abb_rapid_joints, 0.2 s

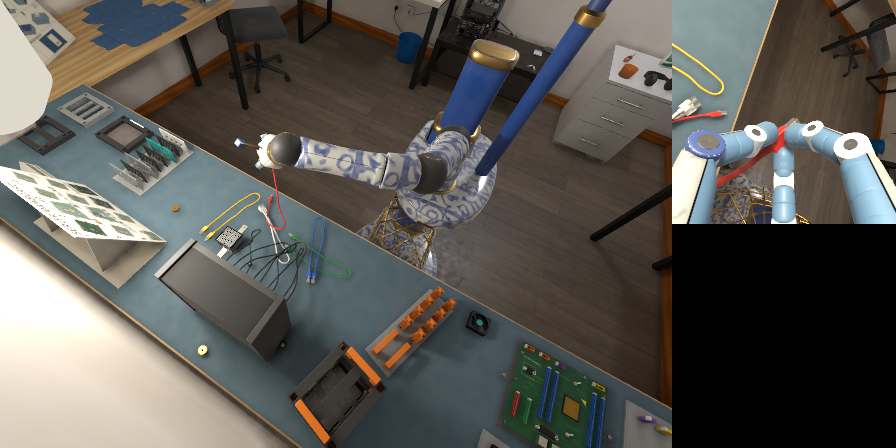R joints 0 65 -86 74 27 67 119, 384 -481 268, -42 -57 -71, -91 23 35, 10, tips 0 -14 146, 9 4 145, -13 7 146. Torso joints 515. Base. Camera 905 -47 953, -49 -18 -85, -44 89 7
MoveAbsJ [0.2,65.2,-85.8,73.8,27.4,66.9,119.3], vmax, fine, tool0;
g_MoveTo 9.7;
Set_thumb [0.0,-14.2,145.6];
Set_index [8.6,4.3,144.5];
Set_middle [-12.8,7.1,145.5];
Set_torso [515.4];
Set_base [0.0,0.0,0.0];

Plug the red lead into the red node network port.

MoveAbsJ [0.0,64.1,-86.1,73.4,27.0,67.0,118.3], vmax, fine, tool0;
g_MoveTo 0.0;
Set_thumb [-1.0,-7.7,142.1];
Set_index [4.6,2.3,142.0];
Set_middle [-5.8,-0.4,141.0];
Set_base [-0.1,0.0,0.0];
